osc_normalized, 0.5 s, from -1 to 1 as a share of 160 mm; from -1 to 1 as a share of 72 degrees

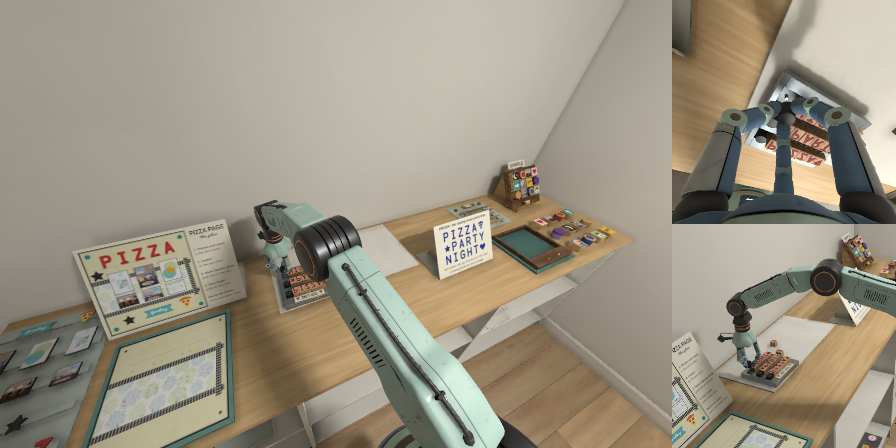R 652 154 78, -1 0 -100, -3 -100 0, 17, tips 0 -13 148, 16 8 147, -16 8 147. Base. Camera 49 177 736, 73 -30 -62, -38 -93 0

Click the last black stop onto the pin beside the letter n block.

[-0.001, -0.001, -0.070, -0.004, 0.010, 0.000, 0.98, 0.000, 0.000, 0.000, 0.000, 0.000, 0.000, 0.000, 0.000, 0.000, 0.000, 0.000, 0.000]
